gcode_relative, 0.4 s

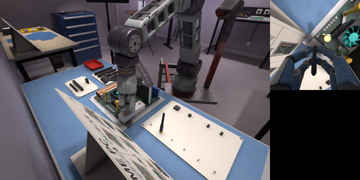R 774 -334 78, 1 0 -100, -100 -8 -1, 10, tips 18 -13 147, 18 13 147, -18 7 146, -18 -7 146. Base. Camera 1157 -263 439, -81 -9 -59, -11 99 -1

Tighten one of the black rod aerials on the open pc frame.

G91 G1 X-9.4 Y-5.7 Z-0.2 A0.0 B0.1 C36.0 S17.8
M100 (thumb) 0.1 -5.4 0.3
M100 (index) 0.0 5.2 0.4
M100 (middle) 0.0 4.1 0.3
M100 (ring) 0.0 -4.1 0.3
